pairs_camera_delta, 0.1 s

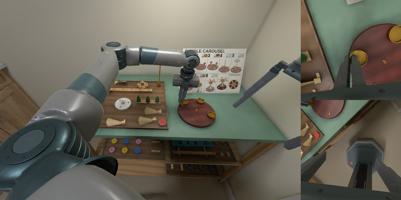R 291 56 316, -25 65 72, 60 69 -41, 128. L 185 2 736, 1 73 68, 99 9 -10, 6. Base. Head 40 43. Camera 568, 0 -73 -68

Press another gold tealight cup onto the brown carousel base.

R: position x=+0 y=+0 z=+0 | L: position x=+0 y=+10 z=+9 grip=-6 | base forward=+0 left=+0 turn_left=+0.0
